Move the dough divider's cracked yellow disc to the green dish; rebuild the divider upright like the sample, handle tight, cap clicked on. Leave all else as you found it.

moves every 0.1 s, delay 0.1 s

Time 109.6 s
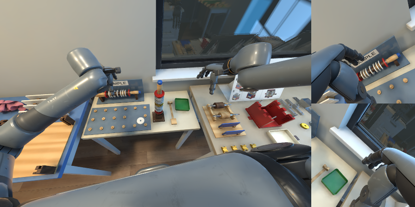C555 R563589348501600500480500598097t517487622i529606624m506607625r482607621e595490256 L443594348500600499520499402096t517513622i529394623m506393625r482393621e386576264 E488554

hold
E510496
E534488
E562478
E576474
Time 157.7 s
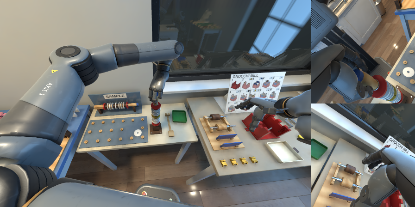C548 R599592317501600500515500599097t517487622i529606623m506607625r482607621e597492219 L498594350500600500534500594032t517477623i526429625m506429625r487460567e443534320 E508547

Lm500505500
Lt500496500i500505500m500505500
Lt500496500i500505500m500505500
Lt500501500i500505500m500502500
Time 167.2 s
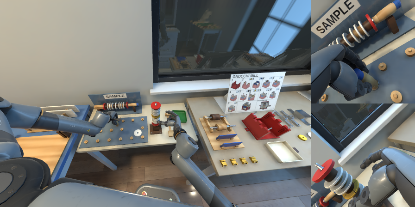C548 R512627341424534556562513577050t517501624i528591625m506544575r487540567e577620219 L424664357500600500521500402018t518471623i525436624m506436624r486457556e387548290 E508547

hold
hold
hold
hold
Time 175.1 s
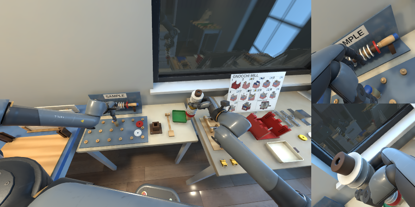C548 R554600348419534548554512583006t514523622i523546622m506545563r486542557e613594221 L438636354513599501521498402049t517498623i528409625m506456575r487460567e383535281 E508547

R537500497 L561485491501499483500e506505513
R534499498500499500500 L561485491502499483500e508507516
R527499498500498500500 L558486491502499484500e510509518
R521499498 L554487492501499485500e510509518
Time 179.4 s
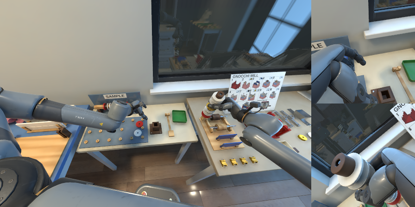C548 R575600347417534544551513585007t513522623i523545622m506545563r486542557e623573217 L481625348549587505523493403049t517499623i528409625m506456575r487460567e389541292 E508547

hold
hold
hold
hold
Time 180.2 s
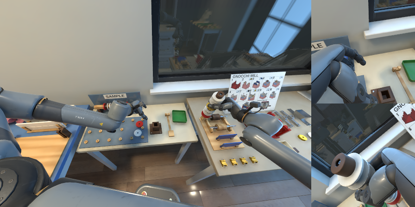C548 R575600347417534544551513585007t513522623i523545622m506545563r486542557e623573217 L481625348549587505523493403049t517499623i528409625m506456575r487460567e389541292 E508547

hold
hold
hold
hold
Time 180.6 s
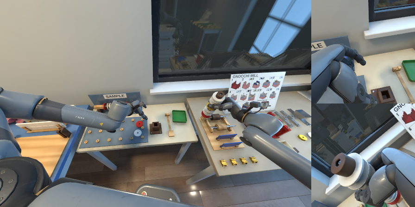C548 R575600347417534544551513585007t513522623i523545622m506545563r486542557e623573217 L481625348549587505523493403049t517499623i528409625m506456575r487460567e389541292 E508547

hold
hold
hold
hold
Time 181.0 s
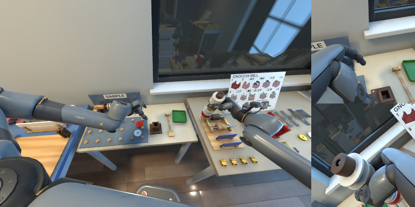C548 R575600347417534544551513585007t513522623i523545622m506545563r486542557e623573217 L481625348549587505523493403049t517499623i528409625m506456575r487460567e389541292 E508547

Rt507522494
hold
hold
hold
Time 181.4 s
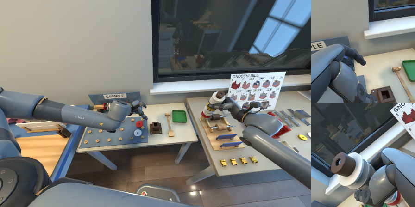C548 R575600347417534545551513585007t514522622i523544622m506545563r486542557e623573217 L481625348549587505523493403049t517499623i528409625m506456575r487460567e389541292 E508547

hold
hold
hold
hold
hold
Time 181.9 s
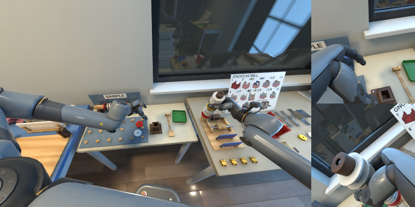C548 R575600347417534545551513585007t514522622i523544622m506545563r486542557e623573217 L481625348549587505523493403049t517499623i528409625m506456575r487460567e389541292 E508547

Rt505523495
hold
hold
hold
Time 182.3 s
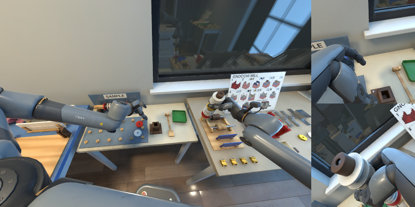C548 R575600347417534545551513585007t514522622i523544622m506545563r486542557e623573217 L481625348549587505523493403049t517499623i528409625m506456575r487460567e389541292 E508547

hold
hold
hold
hold
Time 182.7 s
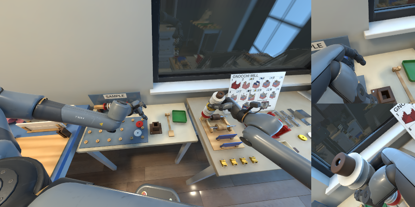C548 R575600347417534545551513585007t514522622i523544622m506545563r486542557e623573217 L481625348549587505523493403049t517499623i528409625m506456575r487460567e389541292 E508547

hold
hold
hold
hold
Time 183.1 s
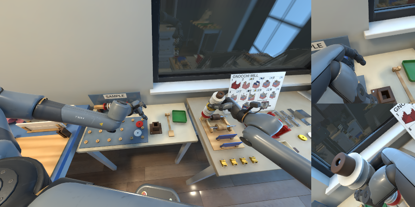C548 R575600347417534545551513585007t514522622i523544622m506545563r486542557e623573217 L481625348549587505523493403049t517499623i528409625m506456575r487460567e389541292 E508547

hold
Rt504523495
hold
hold
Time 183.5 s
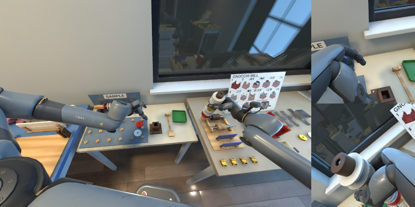C548 R575600347417534545551513585007t514522622i523544622m506545563r486542557e623573217 L481625348549587505523493403049t517499623i528409625m506456575r487460567e389541292 E508547

hold
hold
hold
hold
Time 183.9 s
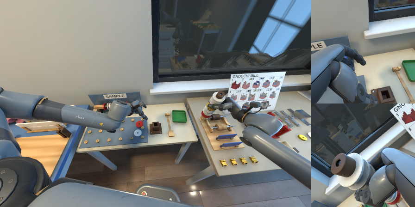C548 R575600347417534545551513585007t513522622i523544622m506545563r486542557e623573217 L481625348549587505523493403049t517499623i528409625m506456575r487460567e389541292 E508547

hold
hold
hold
hold
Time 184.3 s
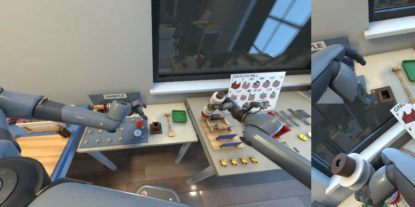C548 R575600347417534544551513585007t513522622i523544622m506545563r486542557e623573217 L481625348549587505523493403049t517499623i528409625m506456575r487460567e389541292 E508547

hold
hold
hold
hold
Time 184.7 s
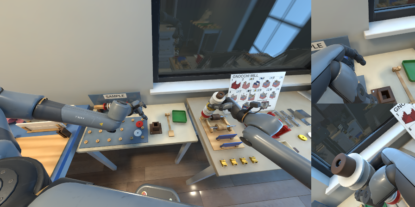C548 R575600347417534544551513585007t513522622i523544622m506545563r486542557e623573217 L481625348549587505523493403049t517499623i528409625m506456575r487460567e389541292 E508547

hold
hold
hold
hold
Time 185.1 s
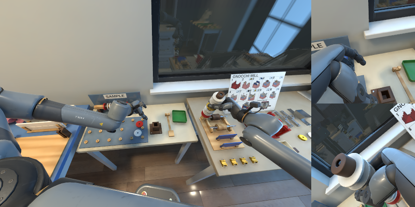C548 R575600347417534544551513585007t513522622i523544622m506545563r486542557e623573217 L481625348549587505523493403049t517499623i528409625m506456575r487460567e389541292 E508547

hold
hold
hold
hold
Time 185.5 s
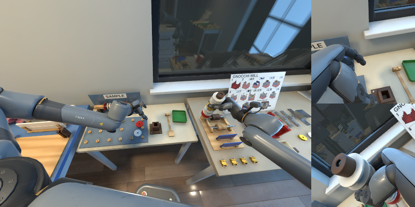C548 R575600347417534544551513585007t513522622i523544621m506545563r486542557e623573217 L481625348549587505523493403049t517499623i528409625m506456575r487460567e389541292 E508547

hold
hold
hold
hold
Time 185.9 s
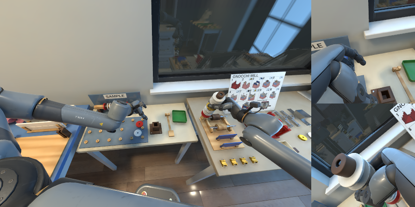C548 R575600347417534545551513585007t513522623i523544621m506545563r486542557e623573217 L481625348549587505523493403049t517499623i528409625m506456575r487460567e389541292 E508547

Ri498481488
hold
hold
hold
hold
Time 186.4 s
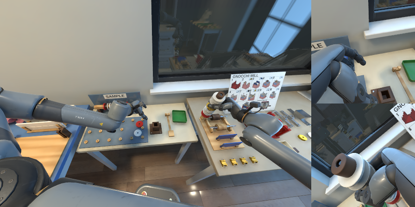C548 R575600347417534545551513585007t513522622i523544621m506545563r486542557e623573217 L481625348549587505523493403049t517499623i528409625m506456575r487460567e389541292 E508547

hold
hold
hold
hold
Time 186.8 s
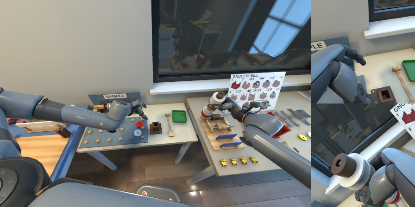C548 R575600347417534545551513585007t513522622i523543621m506545563r486542557e623573217 L481625348549587505523493403049t517499623i528409625m506456575r487460567e389541292 E508547

hold
hold
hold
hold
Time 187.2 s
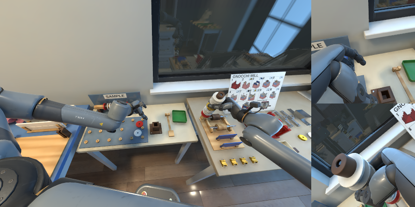C548 R575600347417534544551513585007t513522622i523543621m506545563r486542557e623573217 L481625348549587505523493403049t517499623i528409625m506456575r487460567e389541292 E508547

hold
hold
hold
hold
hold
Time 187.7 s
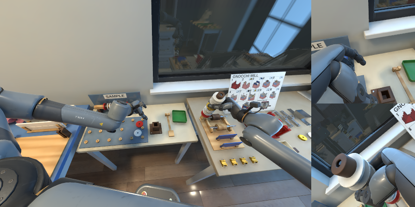C548 R575600347417534545551513585007t513522623i523543621m506545563r486542557e623573217 L481625348549587505523493403049t517499623i528409625m506456575r487460567e389541292 E508547

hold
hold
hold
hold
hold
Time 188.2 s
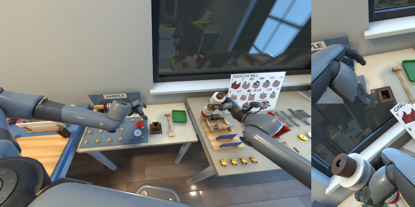C548 R575600347417534545551513585007t513522623i523543621m506545563r486542557e623573217 L481625348549587505523493403049t517499623i528409625m506456575r487460567e389541292 E508547

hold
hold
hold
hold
